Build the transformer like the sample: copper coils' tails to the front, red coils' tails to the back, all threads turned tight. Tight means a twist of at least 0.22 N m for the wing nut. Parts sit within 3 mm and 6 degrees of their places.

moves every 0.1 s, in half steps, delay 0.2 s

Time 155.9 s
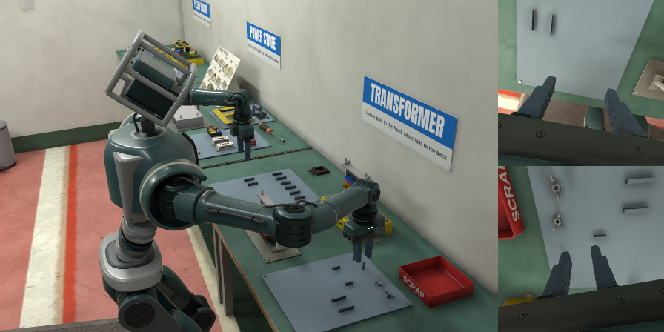C525 R576720552503600503413504450027e521656498 L489698687500600499535500406067e421648717

R545536460
R526530479
R512516491
hold
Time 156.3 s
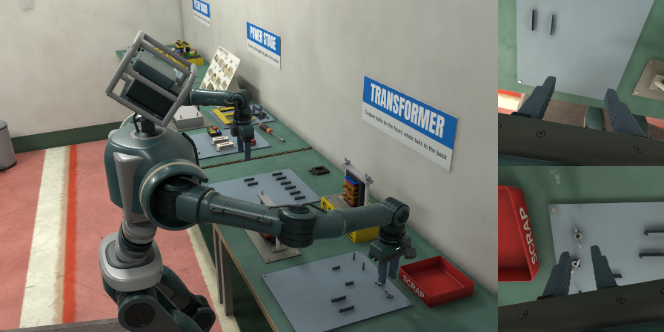C525 R589729539499600502415500447027e523661505 L489698687500600499535500406067e421648717

hold
hold
R500514500
R498530501
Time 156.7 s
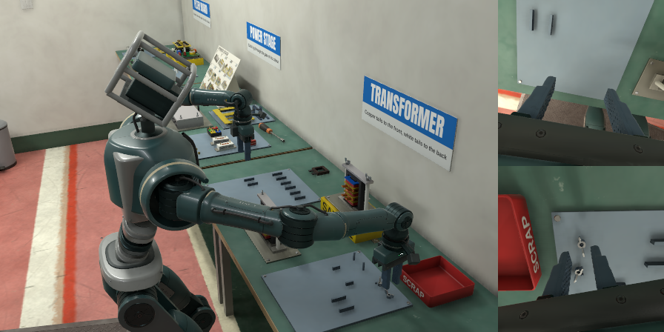C525 R590731538500600502415501447027e524662506 L489698687500600499535500406067e421648717

R498536501
R500534500
R501530502
R501526502
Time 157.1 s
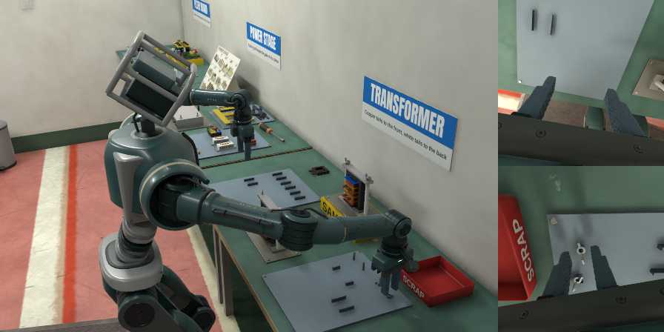C525 R590737538500600502415501447027e524664506 L489698687500600499535500406067e421648717

R500514500
hold
hold
R500500500498502501473
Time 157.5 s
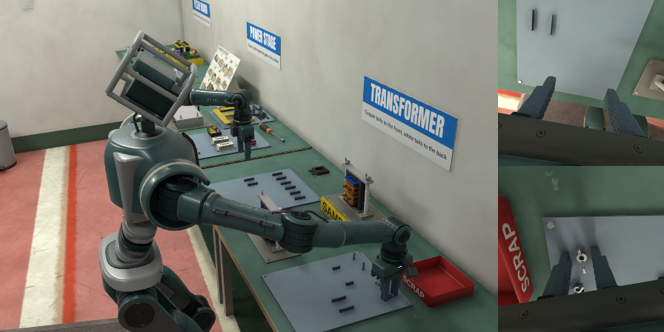C525 R590742538500600502415501447027e524667508 L489698687500600499535500406067e421648717

hold
R500500500500500500500
hold
hold
hold
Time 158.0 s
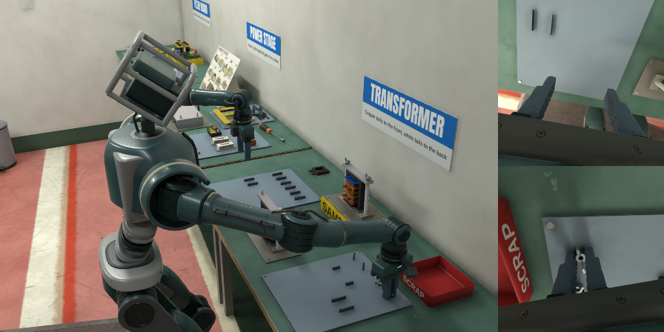C525 R590742538499600501415500447012e524667508 L489698687500600499535500406067e421648717

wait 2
R500480500
R497460503
R478448517
R457444533500498500500
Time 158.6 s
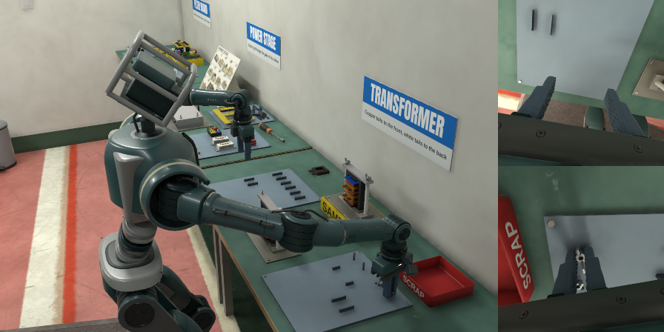C525 R590739538500600501415500447012e524666508 L489698687500600499535500406067e421648717

R440448546
R429456557
R425462561501498502500
R423462561e496478489
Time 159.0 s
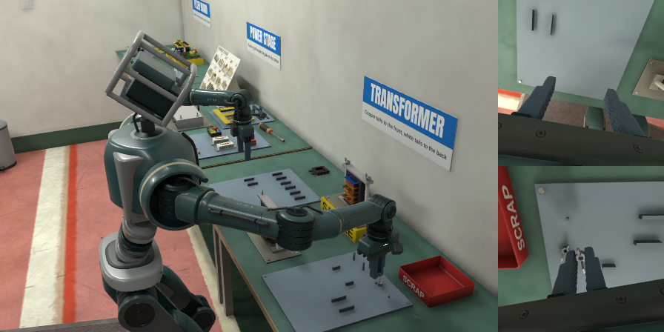C525 R580727547501600501416501447012e522660501 L489698687500600499535500406067e421648717

R425464561e501478497
R425464562501498502500e502482506
R423464561e504482509
R425464561e506484517 Le498496501
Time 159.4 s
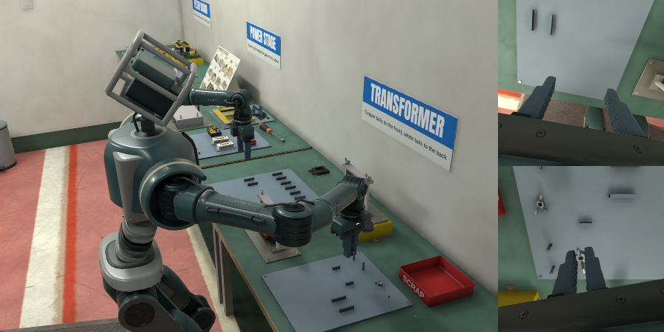C525 R563718560500600501416501446012e521655498 L489698687500600499535500406067e421648717

R425464561500498500500
R425464561
R425464561501498502500
R425464561
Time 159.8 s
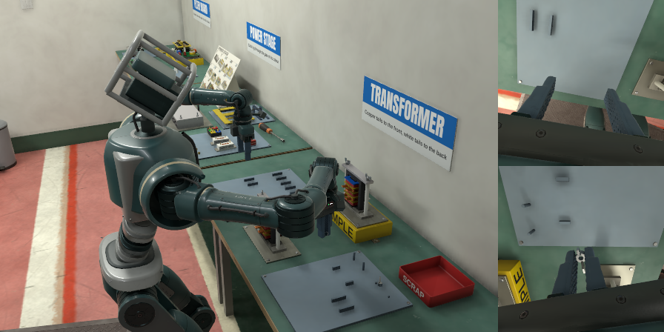C525 R546710574501600501417501444012e522652501 L489698687500600499535500406067e421648717

R423464563
R425468561498498501500e513474557
R426472560
R433480555500498500500
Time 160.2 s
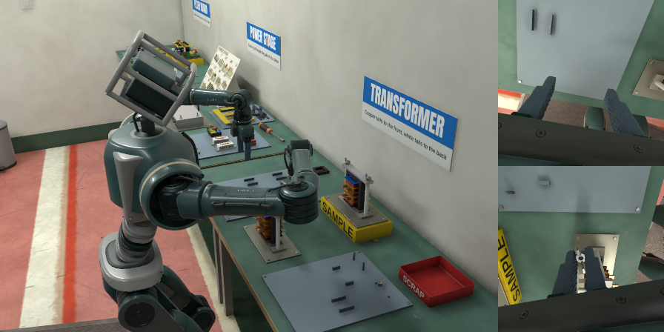C525 R529702588500600501418501443012e525648510 L489698687500600499535500406067e421648717

R451496540
R469508525
R486510509
R497504503
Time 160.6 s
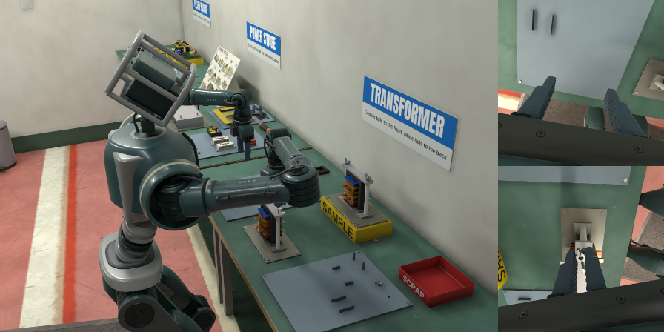C525 R517699598500600500418501442012e527644523 L489698687500600499535500406067e421648717

hold
hold
R500506500
R500512500503504501500
R500514500
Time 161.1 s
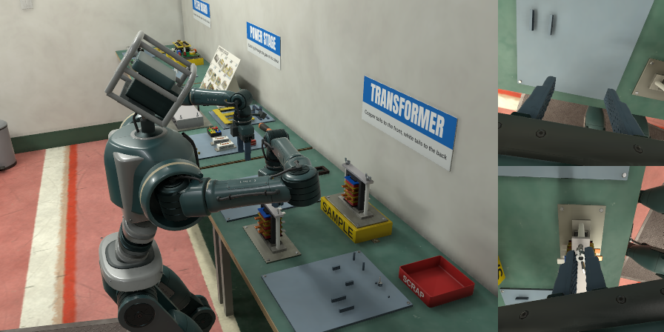C525 R516700599500600501418500442012e528645525 L489698687500600499535500406067e421648717

R502512499500506500500
R500508500499528498500
R500506500500554500500
R500504500500570500500
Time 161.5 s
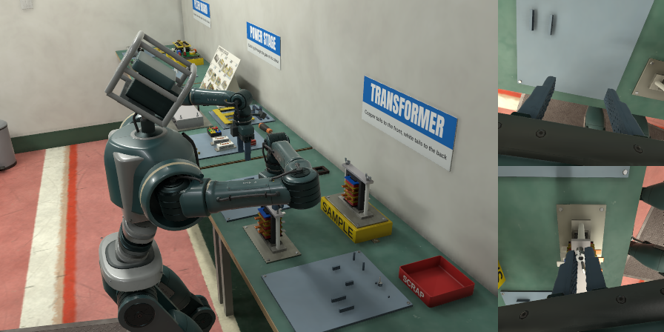C525 R516703599500600502416501445012e528646524 L489698687500600499535500406067e421648717

R500504500500570500500
R500502500500544500500e499492503
hold
R500500500500502500500
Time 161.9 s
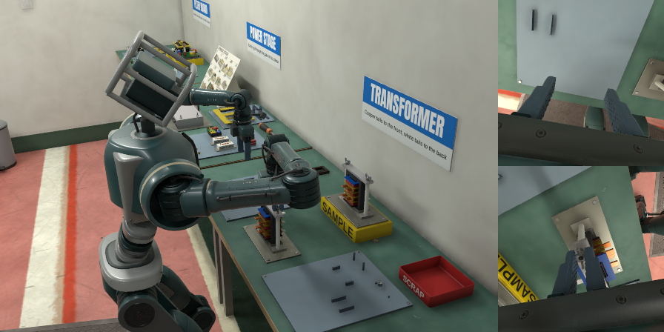C525 R516704599500600501401500489012e528646524 L489698687500600499535500406067e421648717

hold
R500502500
R500510500
R500518500500502500500
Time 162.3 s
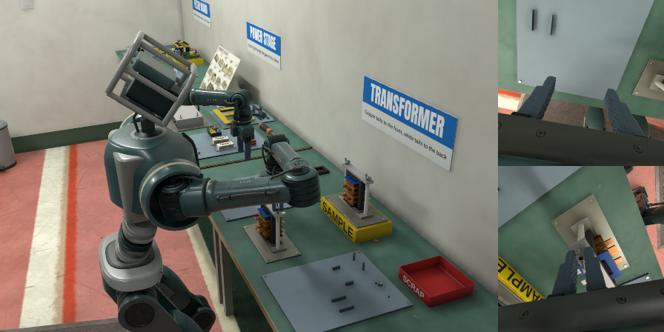C525 R516704599500600501400500496012e528645524 L489698687500600499535500406067e421648717

R500512500500514500500
R500504500500528500500
R501504502500546500500
R500504500500562500500
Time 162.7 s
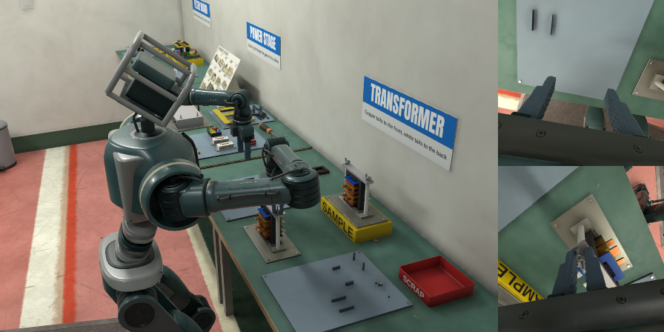C525 R516706599500600501400500503012e528646524 L489698687500600499535500406067e421648717

R502504499500574500500
R502504499500580500500
R502504499500576500500
R502504499500566500500e499492503
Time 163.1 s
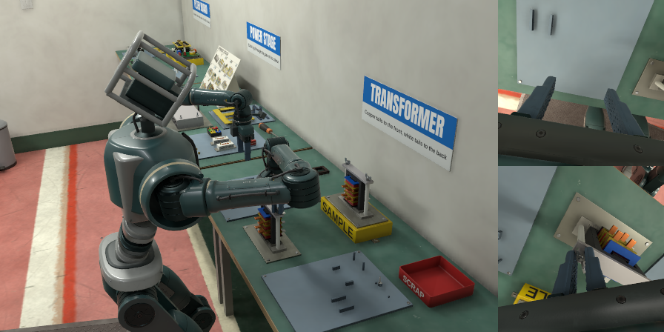C525 R516706599500600501413500550012e528646525 L489698687500600499535500406067e421648717

R502504499500550500500
R502504499500534500500
R502504499500516500500
hold
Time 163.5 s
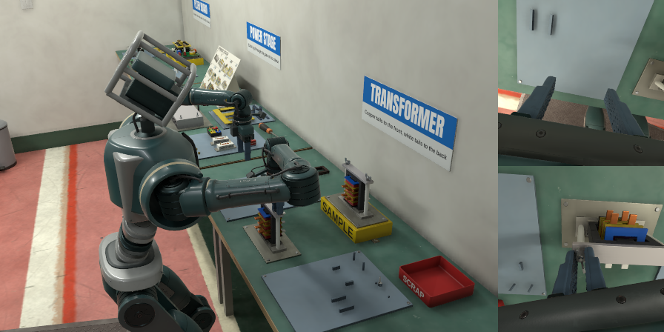C525 R516706599500600501443499582012e528645525 L489698687500600499535500406067e421648717

R502504499500502500500
hold
hold
R502504499500500500538
hold
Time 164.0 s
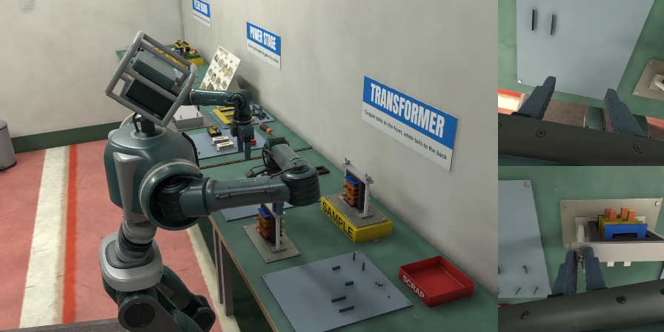C525 R516706599500600501447499584012e528645525 L489698687500600499535500406067e421648717

hold
hold
hold
hold
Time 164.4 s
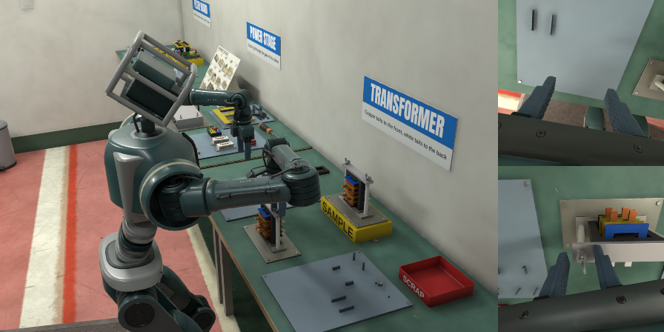C525 R516707599500600501447499584038e528645525 L489698687500600499535500406067e421648717

R496498501
R477490507
R458482514
R457488516
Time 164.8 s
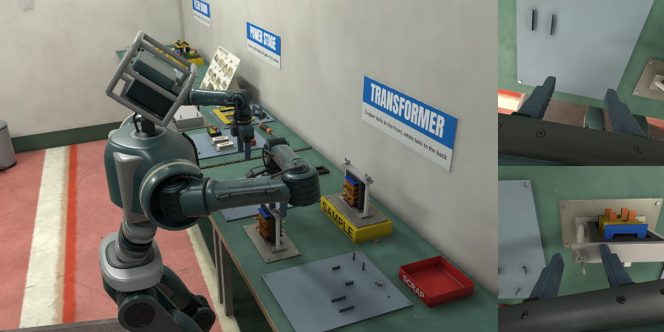C525 R515706599500600501447499585050e528645525 L489698687500600499535500406067e421648717

R468496518
R483500523
R495500532
R511498534
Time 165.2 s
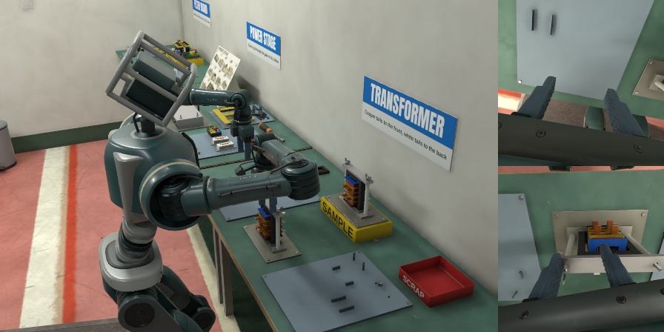C525 R507704603500600500447500585050e528643530 L489698687500600499535500406067e421648717

R524500529
R535500519
R540500509
R532500494
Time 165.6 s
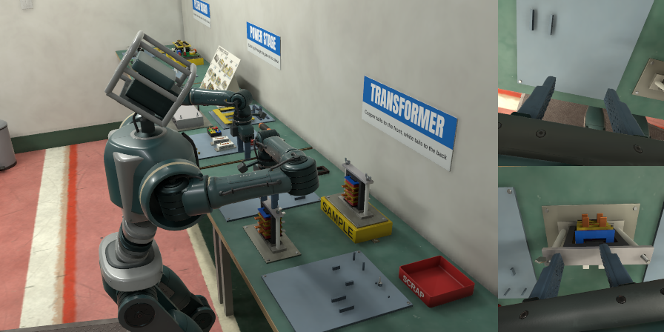C525 R510704609500600500447499585050e528644536 L489698687500600499535500406067e421648717

R523500481
R511500472
R500502466
R483502466
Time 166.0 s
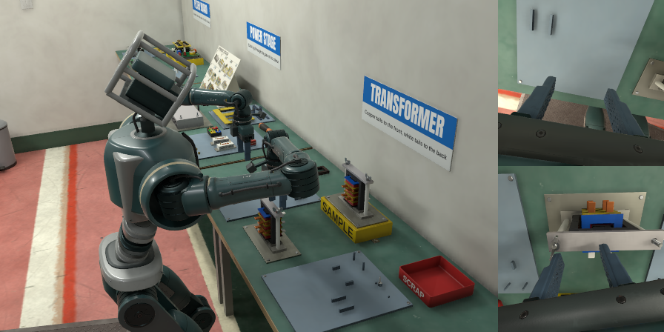C525 R516704608500600501447499585049e528644533 L489698687500600499535499406067e421648717

R470500473
R463500486
R463500499
R471500513e500490522
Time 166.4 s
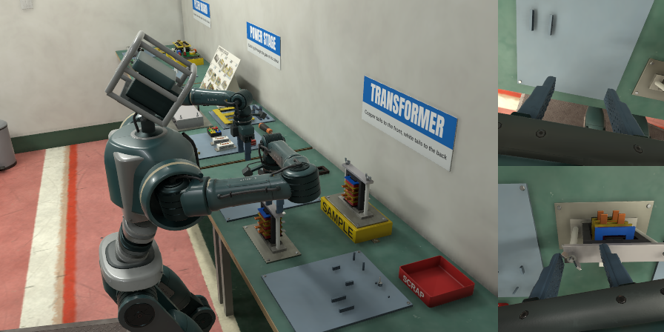C525 R512704601500600501446499584050e528644528 L489698687500600499535500406067e421648717

R481500524
R495500532
R509500535
R525498531
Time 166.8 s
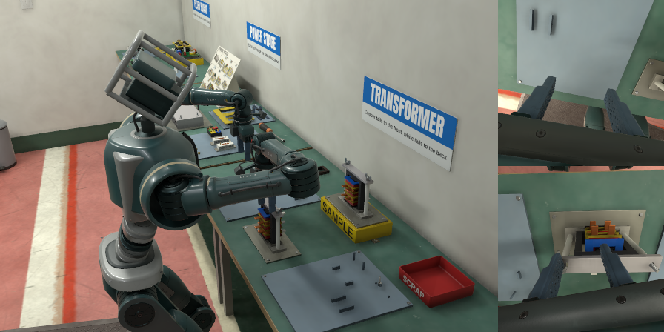C525 R507704604500600500447500585050e528643531 L489698687500600499535500406067e421648717

R536498521
R539500507
R534502494
R523500481
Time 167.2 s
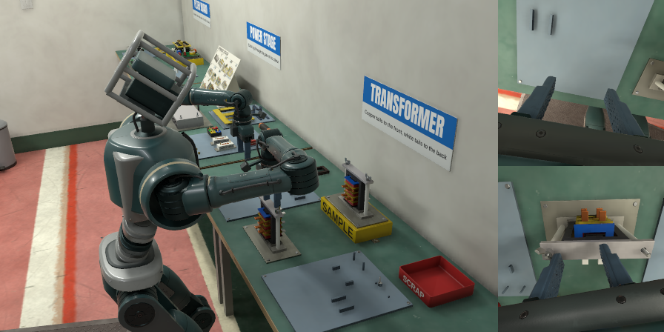C525 R512704610500600501447499585050e528643536 L489698687500600499535500406067e421648717

R513500472
R498500467
R481500467
R469500475
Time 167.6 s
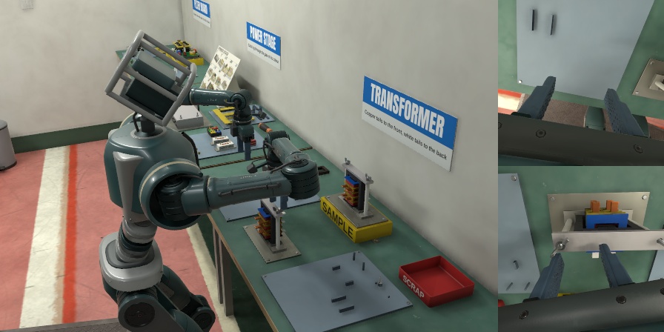C525 R516704606500600501447499585049e528644532 L489698687500600499535499406067e421648717

R461500483
R463500499
R471500513
R482500526
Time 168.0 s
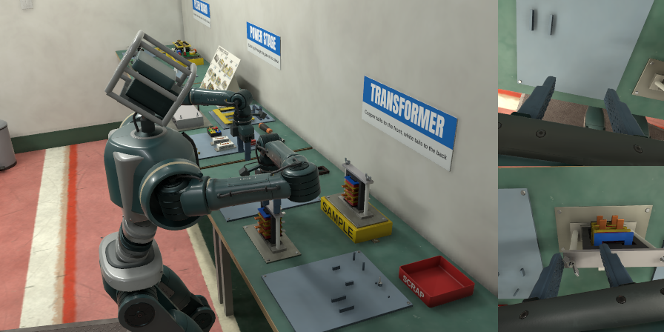C525 R510704601500600501446499584050e528644528 L489698687500600499535500406067e421648717

R495500532
R511500534
R525500531
R533500520
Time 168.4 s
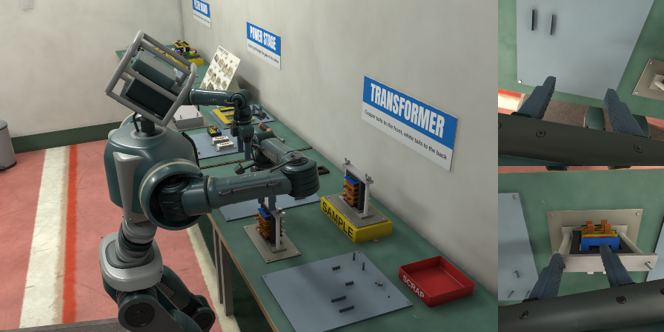C525 R507704606500600500447500585050e528643533 L489698687500600499535500406067e421648717

R537500507
R533500492
R525500480
R511500472
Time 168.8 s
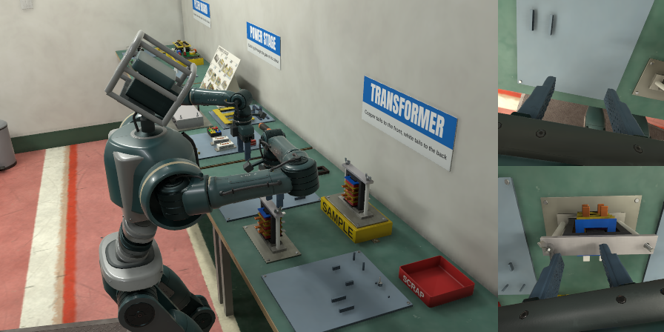C525 R514704610499600501447499585050e528644536 L489698687500600499535500406067e421648717

R498500467
R483500466
R469500473
R462500484e497490499
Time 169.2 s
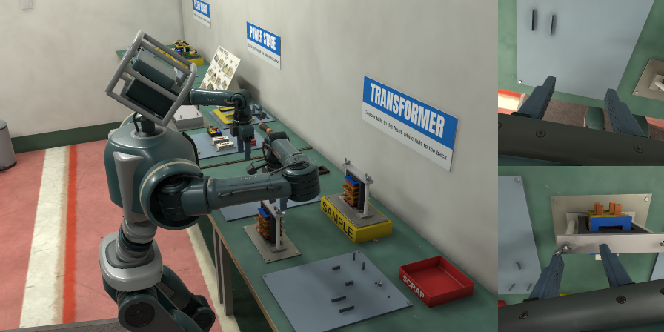C525 R516704604500600501447499584049e528644530 L489698687500600499535499406067e421648717

R463500499
R471500515
R482500526
R495500532
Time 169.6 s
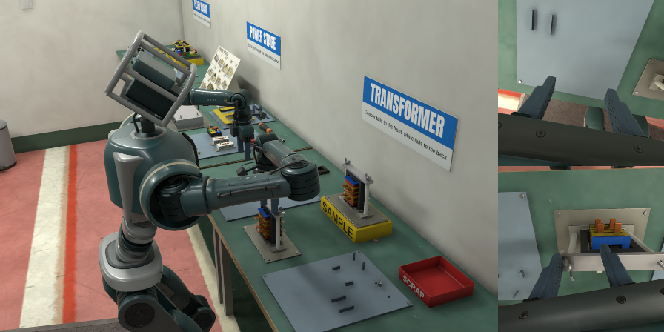C525 R508704602500600501447500584050e528643528 L489698687500600499535500406067e421648717

R511500534
R526500529
R536500521
R537498507
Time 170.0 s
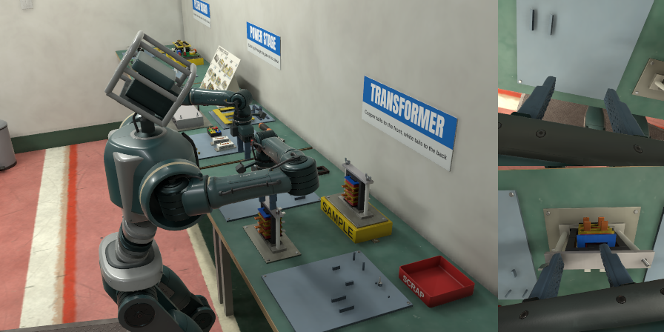C525 R508704608500600500447500585050e528643535 L489698687500600499535500406067e421648717

R534500494
R523500481
R514500474
R507500478
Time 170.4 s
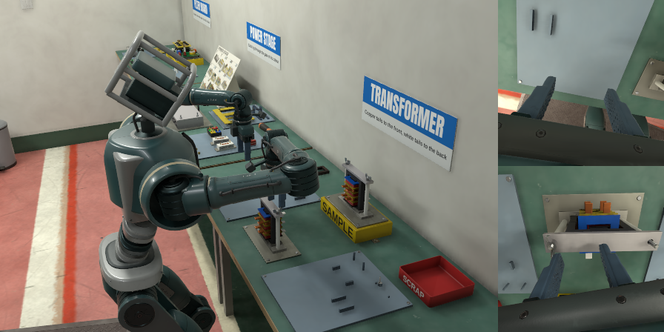C525 R515704609499600501447499585049e528644535 L489698687500600499535500406067e421648717

hold
hold
hold
hold
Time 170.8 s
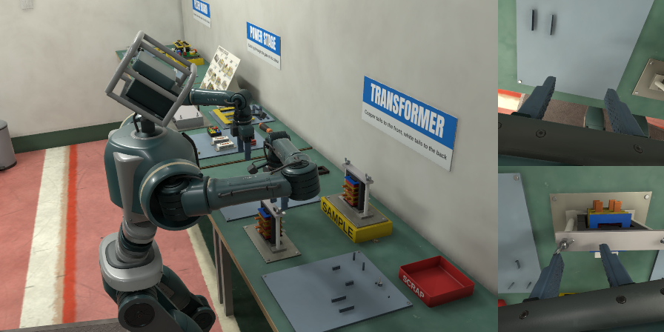C525 R517704606500600501447499585050e528644531 L489698687500600499535500406067e421648717

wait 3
R497480499
R503464497500496500497
R529472476500482500500
R558494455500470500495
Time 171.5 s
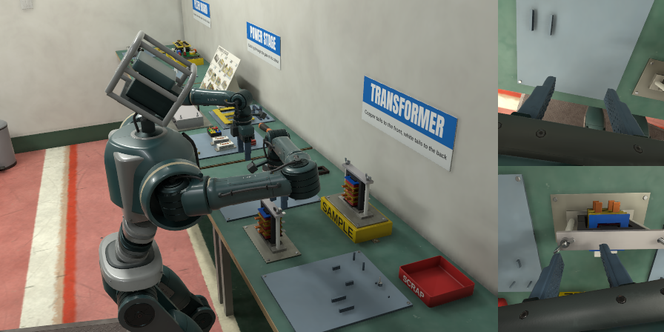C525 R516701605500600501446499584050e528643531 L489698687500600499535500406067e421648717

R575514444500466500500
R580526440500464500497
R581530437500464500500
R581534437500464500497
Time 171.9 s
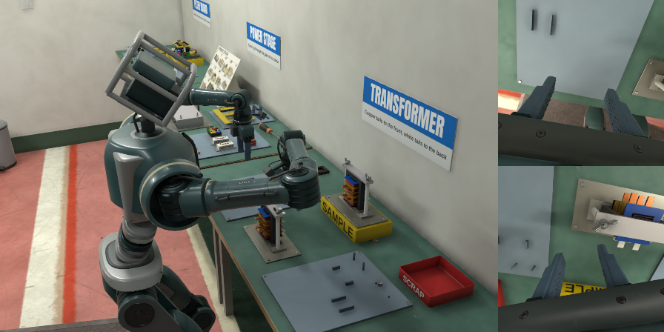C525 R529701595500600501429499570041e527644521 L489698687500600499535500406067e421648717

R581534437500464500500e491514459
R579534438500464500500
R580532440499464498500
R579534438499464498495
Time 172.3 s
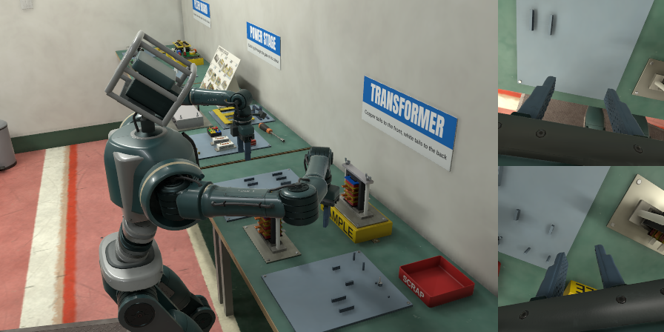C525 R547708581499600501412499548038e525649510 L489698687500600499535499406067e421648717

R580532440499464498500
R581532437499464498497
R580534440500464500500
R578538441500464500497
